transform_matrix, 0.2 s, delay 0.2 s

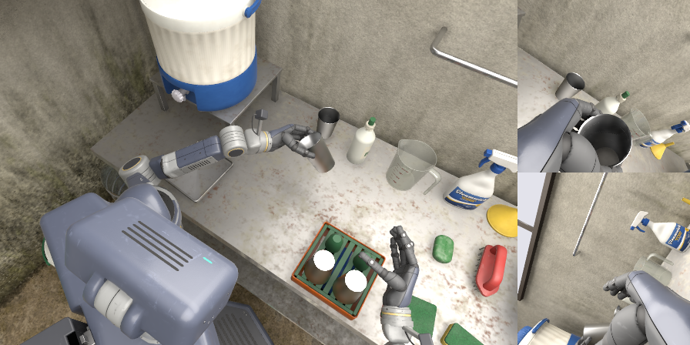R 492 -87 279, 1 97 26, 100 -1 0, 96, tips 15 -9 124, 21 102 125, 4 103 125, -13 103 122, -27 100 104. L 561 238 225, 55 -80 -24, -76 -60 25, 63, tips 15 -10 124, 21 -88 125, 4 -88 125, -13 -84 122, -27 -84 109. Base. Camera 107 -138 1009, 30 42 -85, 83 -56 1
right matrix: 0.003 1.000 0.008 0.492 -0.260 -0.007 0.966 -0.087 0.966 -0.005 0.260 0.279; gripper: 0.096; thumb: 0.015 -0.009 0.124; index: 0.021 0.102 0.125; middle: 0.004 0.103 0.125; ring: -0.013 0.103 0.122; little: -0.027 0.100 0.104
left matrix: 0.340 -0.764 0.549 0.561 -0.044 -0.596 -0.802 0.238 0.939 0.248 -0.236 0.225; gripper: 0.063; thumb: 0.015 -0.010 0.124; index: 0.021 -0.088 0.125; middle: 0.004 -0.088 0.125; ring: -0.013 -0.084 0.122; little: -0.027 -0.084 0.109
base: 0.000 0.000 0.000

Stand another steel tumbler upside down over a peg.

right matrix: 0.000 1.000 0.006 0.491 -0.257 -0.006 0.966 -0.087 0.966 -0.002 0.257 0.278; little: -0.028 0.102 0.103
left matrix: 0.149 -0.936 0.319 0.526 0.118 -0.304 -0.945 0.132 0.982 0.179 0.065 0.265; gripper: 0.048; thumb: 0.015 -0.042 0.118; index: 0.020 -0.068 0.124; middle: 0.004 -0.077 0.124; ring: -0.012 -0.079 0.122
